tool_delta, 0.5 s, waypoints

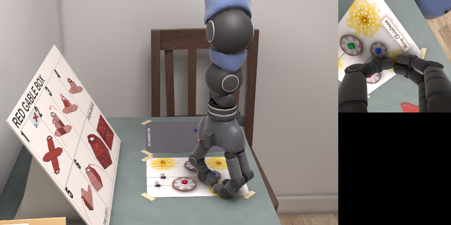R 116 623 952, 1 100 0, 75 0 -66, 2, tips 0 -14 158, 15 12 160, -15 9 160. Base. Camera 1426, 0 42 91, 100 -1 0

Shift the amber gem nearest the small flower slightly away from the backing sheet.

R500500500501500500498t500505498i500495498m500498499 B500500500
